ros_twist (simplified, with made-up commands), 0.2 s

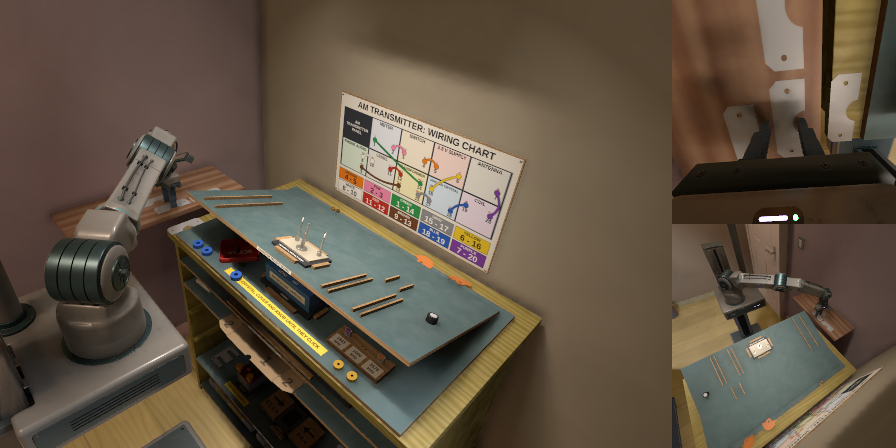R 458 590 866, 0 1 -100, 2 -100 -1, 37. Base. Camera -61 -739 1700, 59 58 -56, 73 -68 7

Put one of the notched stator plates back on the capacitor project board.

twist: {linear: {x: -0.005, y: 0.001, z: -0.012}, angular: {x: 0.00, y: 0.00, z: 0.00}}
gripper: {position: 0.037}
cmd_vel: {linear: {x: 0.000, y: 0.000}, angular: {z: 0.00}}
